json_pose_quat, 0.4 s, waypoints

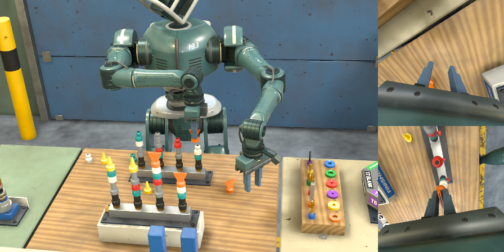R 455 74 197, 0 -1 -100, -100 9 0, 11. L 628 266 105, 0 -1 -100, 67 -74 1, 36. Base. Camera 2057 207 1179, -86 -8 -51, -6 100 -6
{"right": {"position": [0.455, 0.074, 0.197], "rotation": [0.005, 0.673, -0.740, 0.004], "gripper": 0.011}, "left": {"position": [0.628, 0.266, 0.105], "rotation": [0.003, 0.933, 0.360, 0.001], "gripper": 0.036}, "base": [0.000, 0.000, 0.000]}

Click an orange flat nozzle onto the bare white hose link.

{"right": {"position": [0.451, 0.081, 0.199], "rotation": [0.005, 0.671, -0.742, 0.004], "gripper": 0.009}, "left": {"position": [0.628, 0.266, 0.106], "rotation": [0.001, 0.933, 0.359, -0.001]}, "base": [0.000, -0.001, 0.000]}
